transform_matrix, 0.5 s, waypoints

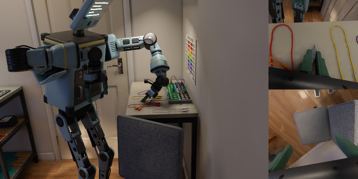R 377 -264 247, 0 0 -100, 1 100 0, 110. L 308 285 16, -69 -10 -72, -15 99 0, 11. Base. Camera 1125 -1091 637, -51 80 -32, 85 52 -6
right matrix: -1.000 0.009 0.001 0.377 0.009 1.000 0.002 -0.264 -0.001 0.002 -1.000 0.247; gripper: 0.110
left matrix: -0.713 -0.147 -0.686 0.308 -0.106 0.989 -0.102 0.285 0.693 0.000 -0.721 0.016; gripper: 0.011
base: 0.000 0.000 0.000

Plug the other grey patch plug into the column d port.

right matrix: -1.000 -0.001 0.001 0.377 -0.001 1.000 0.000 -0.264 -0.001 0.000 -1.000 0.247
left matrix: -0.857 -0.183 -0.482 0.322 -0.203 0.979 -0.012 0.296 0.474 0.087 -0.876 0.058; gripper: 0.000
base: 0.000 0.000 -0.001
